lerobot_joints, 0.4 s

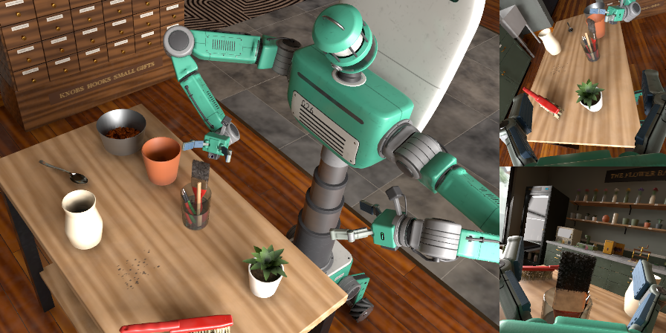R joints 101 37 36 133 -63 89 135, 454 -122 1085, 73 55 40, 60 -80 0, 116. L joints 150 91 54 112 -32 -68 123, 401 375 1243, 26 -87 -41, -97 -24 -10, 116. Torso joints 343. Base. Camera 1112 842 2132, -48 -55 -68, -80 59 8
{"right_j1.pos": 100.9, "right_j2.pos": 36.6, "right_j3.pos": 35.6, "right_j4.pos": 133.1, "right_j5.pos": -63.3, "right_j6.pos": 88.6, "right_j7.pos": 134.9, "right_grip.pos": 100, "left_j1.pos": 149.8, "left_j2.pos": 91.4, "left_j3.pos": 54.4, "left_j4.pos": 112.1, "left_j5.pos": -32.1, "left_j6.pos": -67.9, "left_j7.pos": 123.0, "left_grip.pos": 100, "t1.pos": 343.1, "forward.pos": 0.0, "left.pos": 0.0, "turn_left.pos": 0.0}

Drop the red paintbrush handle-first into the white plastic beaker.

{"right_j1.pos": 109.4, "right_j2.pos": 44.0, "right_j3.pos": 30.8, "right_j4.pos": 143.7, "right_j5.pos": -64.6, "right_j6.pos": 86.9, "right_j7.pos": 132.8, "right_grip.pos": 100, "left_j1.pos": 149.7, "left_j2.pos": 91.2, "left_j3.pos": 54.4, "left_j4.pos": 111.8, "left_j5.pos": -32.1, "left_j6.pos": -68.0, "left_j7.pos": 122.9, "left_grip.pos": 100, "t1.pos": 342.6, "forward.pos": 0.2, "left.pos": 0.0, "turn_left.pos": 0.0}
